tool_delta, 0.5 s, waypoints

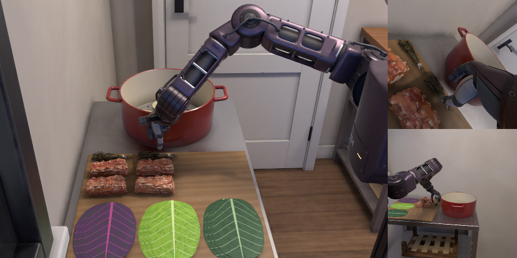R -90 696 1001, -2 100 -1, -38 0 92, 41, tips 13 13 105, 20 66 105, 5 66 105, -9 34 55, -18 33 50. Base. Camera 763, 1 55 84, 100 -2 0

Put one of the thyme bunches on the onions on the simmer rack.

R498498540500508494499t500499500i499500500m500499500r500500500l500500500 B500500500
